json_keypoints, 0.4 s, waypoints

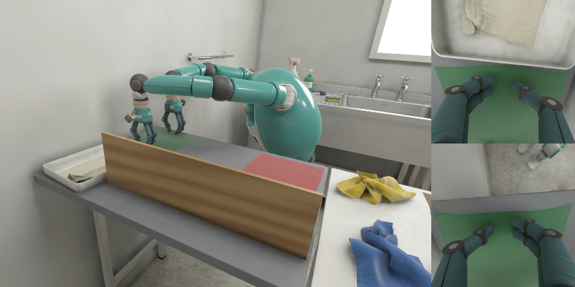R 559 146 24, -1 0 -100, -78 62 0, 31, tips 0 -24 145, 12 23 147, -12 24 147. L 682 296 25, 0 0 -100, 78 -62 0, 30, tips 0 24 146, 12 -23 147, -12 -23 147. Base. Camera 576 1266 425, -18 -91 -38, -98 17 5
{"right": {"points": [560.0, 146.2, 143.7, 578.8, 130.1, 23.6, 539.3, 161.6, 23.8], "thumb": [0.0, -24.3, 145.1], "index": [11.5, 23.3, 146.8], "middle": [-11.5, 23.5, 147.0]}, "left": {"points": [682.0, 295.7, 145.2, 701.8, 280.5, 25.2, 662.7, 311.7, 25.2], "thumb": [0.0, 24.0, 145.8], "index": [11.5, -23.0, 146.9], "middle": [-11.5, -23.1, 146.9]}, "base": [0.0, 0.0, 0.000]}

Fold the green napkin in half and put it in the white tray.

{"right": {"points": [561.3, 146.6, 133.7, 580.1, 130.5, 13.6, 540.5, 162.0, 13.8], "thumb": [0.0, -24.7, 144.9], "index": [11.5, 23.5, 147.0], "middle": [-11.5, 23.4, 147.0]}, "left": {"points": [683.0, 295.4, 134.0, 702.8, 280.1, 14.0, 663.7, 311.4, 14.0], "thumb": [0.0, 24.3, 145.9], "index": [11.5, -22.9, 147.0], "middle": [-11.5, -23.0, 147.0]}}
